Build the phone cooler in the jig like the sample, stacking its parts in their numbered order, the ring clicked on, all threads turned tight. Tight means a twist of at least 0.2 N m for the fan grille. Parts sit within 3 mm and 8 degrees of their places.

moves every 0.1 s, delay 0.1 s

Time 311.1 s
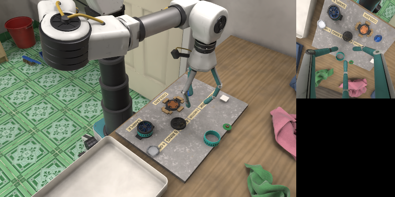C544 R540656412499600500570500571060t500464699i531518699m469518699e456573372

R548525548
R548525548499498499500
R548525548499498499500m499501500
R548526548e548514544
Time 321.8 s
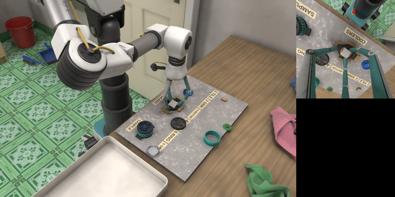C544 R524688440500600500564500577041t500462700i520510701m480510702e459595380

Rt500498500i501501500m499501500
Rt500497500i502502500m498501500
Rt500497500i503502500m498502500
Rt500497500i504503500m497502499
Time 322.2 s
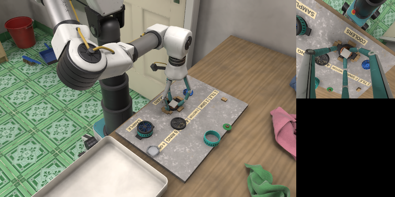C544 R524689440500600500564500577046t500460700i521511701m478510702e459595380

Rt500499500m496503500
Rt500501500m497502500
Rt500503500i502501499m498502499
Rt500504500
Rt500504500i501501500
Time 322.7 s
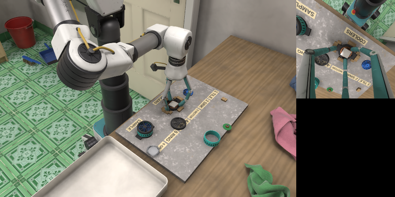C544 R524689440500600500564500577051t500461700i525513700m475513701e459595380

Rt500504500
Rt500505500
hold
hold
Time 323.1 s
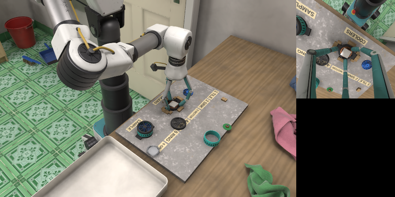C544 R524689440500600500564500577049t500465700i526514701m474514700e459595380

hold
Rt500501500i499499500m501499501
hold
hold
R500499502
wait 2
Ri504503499m497503499
R500499501i503503499m496503498
Rm497503498
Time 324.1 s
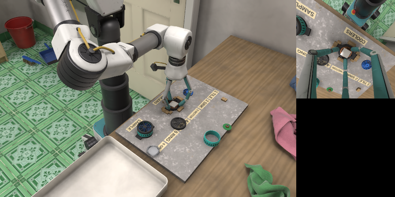C544 R524689441500600500564500577048t500468700i527515700m474514701e459595380

hold
hold
R500498501m501500500
hold
R500497501i499500500
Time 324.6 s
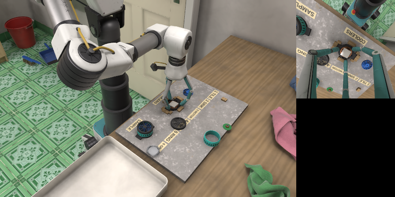C544 R524688440500600500564500577051t500468700i528516700m472516699e459595380

hold
R500497501
R500497502
R500497502
